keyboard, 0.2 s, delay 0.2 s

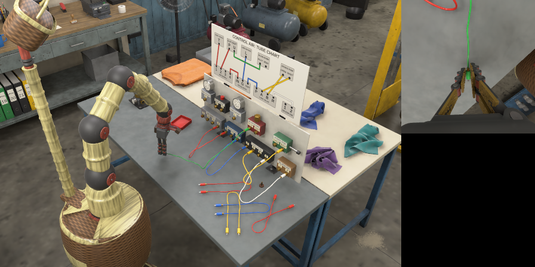R -227 1339 1571, -10 100 2, -24 0 -97, 11. Base. Camera 1394, -1 61 79, 100 2 0

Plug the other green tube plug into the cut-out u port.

> d24 r46 w9 e14 x11
